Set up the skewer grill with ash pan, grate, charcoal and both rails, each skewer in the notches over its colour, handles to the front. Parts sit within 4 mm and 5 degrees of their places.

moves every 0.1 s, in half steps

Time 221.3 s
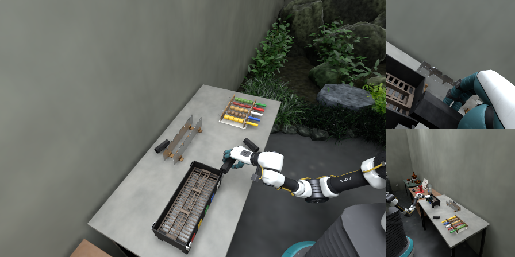C544 R525708407463589526427454551031t515523624i524569625m506569625r490542556l478541551e622730380

R413490434496490495500
R412498436497490497500
R411504434497490497500
R413508434497490497500
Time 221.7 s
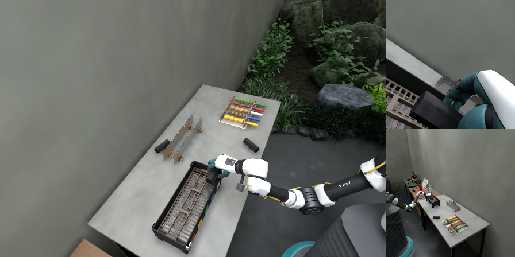C544 R507709395464591522422458547031t515523624i524569625m506569625r490543556l478541551e608723365

R413510434497490497500
R412512436497492497500
R416510437497492497500
R419508440497494497500
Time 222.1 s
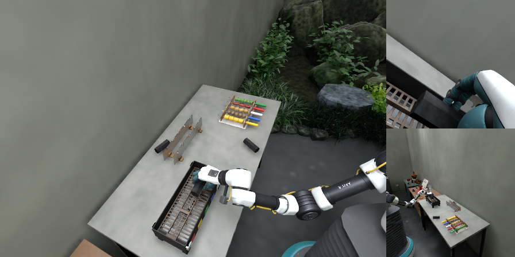C544 R489712382466592518418461543031t515523624i524569625m506569625r490543556l478541551e598714356

R432506450499494498500
R447506458
R467504473498498501500
hold
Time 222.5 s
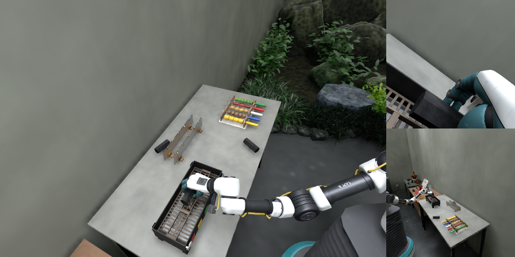C544 R479714375467593517417463542031t515523624i524569625m506569625r490543556l478541551e591705351

hold
R503496500
hold
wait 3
R504496499
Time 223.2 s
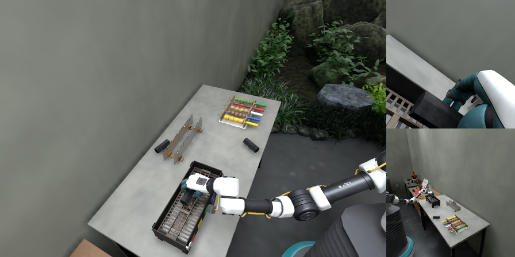C544 R479714375466593516417462542031t515523624i524569625m506569625r490543556l478541551e591704352

Rt500518496
hold
hold
R503504497
